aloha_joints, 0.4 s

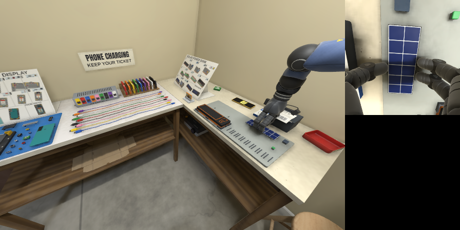R joints 124 37 -124 104 -72 23 10, 769 -251 34, 0 0 -100, -79 61 0, 54, tips 0 -39 163, 15 37 165, -15 38 165. Torso joints 446. Camera 136 28 476, 74 31 -60, 38 -92 -1
[2.168, 0.646, -2.167, 1.814, -1.256, 0.395, 0.181, 0.35, 0.000, -0.039, 0.163, 0.015, 0.037, 0.165, -0.015, 0.038, 0.165, 0.446]

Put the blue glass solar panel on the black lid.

[2.155, 0.648, -2.168, 1.817, -1.248, 0.382, 0.184, 0.36, 0.000, -0.040, 0.163, 0.015, 0.038, 0.165, -0.015, 0.038, 0.165, 0.446]
